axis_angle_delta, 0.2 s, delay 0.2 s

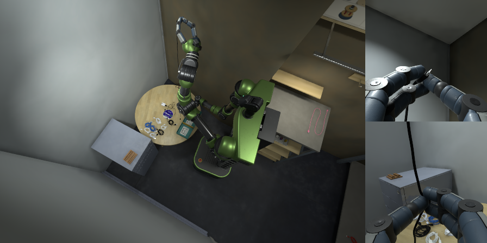R 532 -151 302, 75 66 1, 66 -75 0, 0, tips 0 -5 146, 12 5 147, -12 5 147. L 511 -116 1394, 64 -50 59, -62 -79 1, 0, tips 0 5 144, 12 -10 146, -12 -1 145. Base. Camera 245 548 1984, 13 -34 -93, -93 -38 1

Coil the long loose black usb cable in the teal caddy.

right position: 0.4 -0.2 -3.0; rotation: -0.75 0.66 -0.04 0.2; thumb: 0.0 1.4 -0.7; index: 0.0 -1.1 -0.5; middle: 0.0 -1.1 -0.5
left thumb: 0.0 -0.8 -0.4; index: 0.0 0.9 -0.4; middle: 0.0 0.4 -0.2
base: 0.0 0.0 0.0
